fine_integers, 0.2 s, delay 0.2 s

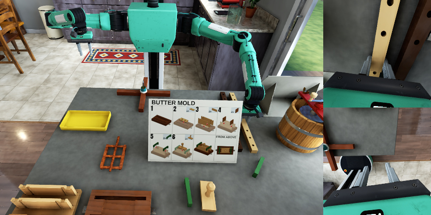R 404 -384 285, 0 0 -100, 15 -99 0, 46. L 692 542 16, 0 1 -100, -4 -100 -1, 30. Base. Camera 1465 60 787, -76 1 -65, -1 100 2
40420,-38391,28480,31308,2380,-15,4589,69177,54220,1576,-31286,557,23,2964,0,0,0

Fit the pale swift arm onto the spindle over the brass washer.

40405,-38403,28471,31309,2379,-8,4589,69192,54239,2648,-31281,571,25,0,-8,3,-1
